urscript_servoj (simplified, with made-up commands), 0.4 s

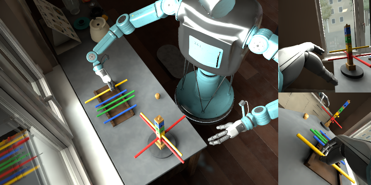R joints 54 55 -50 49 128 -71 -98, 535 -411 728, 11 25 -96, 38 88 28, 8, tips 15 36 124, 24 59 126, 6 59 125. L joints 31 81 -44 119 122 8 -15, 527 268 895, 40 -64 -65, -87 -4 -49, 96, tips 15 12 123, 21 -106 124, 4 -106 125. Torso joints 214. Base. Camera 1021 340 2094, -35 -37 -86, -58 80 -11
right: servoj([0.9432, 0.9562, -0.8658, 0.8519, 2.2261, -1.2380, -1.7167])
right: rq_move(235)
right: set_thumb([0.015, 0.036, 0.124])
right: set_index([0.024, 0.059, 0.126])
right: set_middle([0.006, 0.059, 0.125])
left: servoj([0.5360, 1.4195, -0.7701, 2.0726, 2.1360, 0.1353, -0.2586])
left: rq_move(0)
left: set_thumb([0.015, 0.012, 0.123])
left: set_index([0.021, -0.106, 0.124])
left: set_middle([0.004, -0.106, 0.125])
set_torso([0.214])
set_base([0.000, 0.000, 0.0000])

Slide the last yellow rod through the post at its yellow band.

right: servoj([0.9536, 0.9789, -0.8874, 0.8842, 2.2442, -1.2283, -1.7006])
right: rq_move(255)
right: set_thumb([0.016, 0.048, 0.120])
right: set_index([0.023, 0.051, 0.123])
right: set_middle([0.006, 0.053, 0.122])
left: servoj([0.5370, 1.4220, -0.7700, 2.0747, 2.1374, 0.1363, -0.2585])
